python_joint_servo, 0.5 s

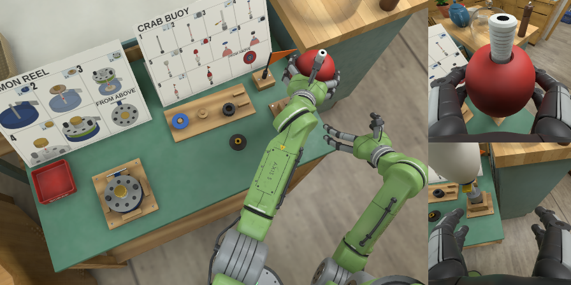R joints 60 -21 49 98 66 -105 88, 427 -525 171, 74 -19 -64, -25 -97 0, 124, tips 18 -70 146, 18 70 146, -18 70 146, -18 -70 147. L joints -53 58 16 30 14 -52 104, 588 -470 286, 52 -69 -51, -80 -61 0, 94, tips 19 56 148, 18 -54 147, -18 -58 147, -18 59 147. Torso joints 687. Camera 281 -1 1157, 28 -16 -95, -48 -87 0
right.servo_j([1.048, -0.365, 0.854, 1.709, 1.155, -1.830, 1.529])
right.gripper.move(0.124)
right.move_thumb(0.018, -0.070, 0.146)
right.move_index(0.018, 0.070, 0.146)
right.move_middle(-0.018, 0.070, 0.146)
right.move_ring(-0.018, -0.070, 0.147)
left.servo_j([-0.920, 1.013, 0.284, 0.528, 0.241, -0.913, 1.812])
left.gripper.move(0.094)
left.move_thumb(0.019, 0.056, 0.148)
left.move_index(0.018, -0.054, 0.147)
left.move_middle(-0.018, -0.058, 0.147)
left.move_ring(-0.018, 0.059, 0.147)
torso.move(0.687)

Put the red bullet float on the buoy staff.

right.move_index(0.018, 0.071, 0.146)
left.servo_j([-0.919, 1.002, 0.292, 0.536, 0.244, -0.919, 1.813])
left.gripper.move(0.097)
left.move_thumb(0.019, 0.058, 0.148)
left.move_index(0.018, -0.056, 0.147)
left.move_middle(-0.018, -0.059, 0.147)
left.move_ring(-0.018, 0.061, 0.147)
